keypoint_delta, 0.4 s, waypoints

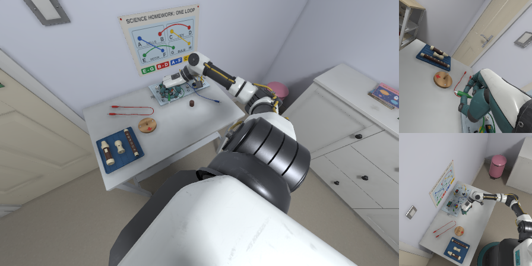R -126 508 491, -31 95 -9, -92 -32 -23, 1, tips 19 33 108, 19 53 109, 7 45 63, -10 43 56, -22 42 51. Base. Head -52 57. Camera 639, 6 87 50, 100 -7 0

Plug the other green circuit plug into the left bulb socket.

R542465560462475592472478589t500509494i503486491m500499501r499500500l500500500 E501500
